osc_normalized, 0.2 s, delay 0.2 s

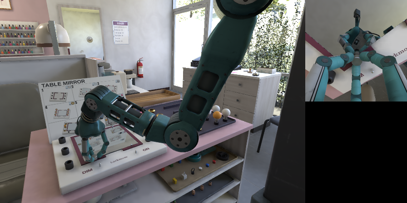R 409 274 49, 1 1 -100, -93 -37 -1, 16, tips 0 -14 152, 14 8 152, -15 9 152. Base. Camera -177 359 427, 82 -48 -30, -51 -86 -2

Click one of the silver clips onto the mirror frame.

[0.000, 0.000, 0.042, 0.000, 0.000, 0.000, 0.99, 0.000, 0.000, 0.000, 0.000, 0.000, 0.000, 0.000, 0.000, 0.000, 0.000, 0.000, 0.000]
